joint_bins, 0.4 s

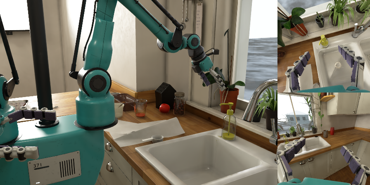R joints 18 24 167 86 83 105, 444 -47 1280, 42 91 -7, 87 -42 -25, 116. L joints 87 13 131 1 55 -1, 60 751 1215, 3 57 -82, 100 -5 0, 98. Torso joints 348. Camera 1001 -103 1496, -87 42 -24, 44 90 -1

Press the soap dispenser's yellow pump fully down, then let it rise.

128 128 128 128 128 128 255 128 120 128 128 128 128 255 128
